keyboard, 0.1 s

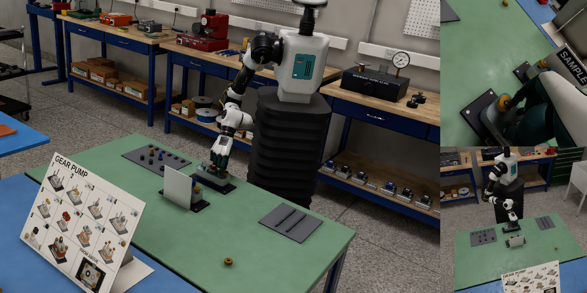R 89 824 1532, 0 100 0, -30 0 -95, 16, tips 17 27 124, 15 73 126, 6 43 74, -10 40 66, -21 39 60. Base. Camera 905, 4 43 90, 100 -9 0

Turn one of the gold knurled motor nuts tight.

> a1 s11 x1 index 0 -1 -1
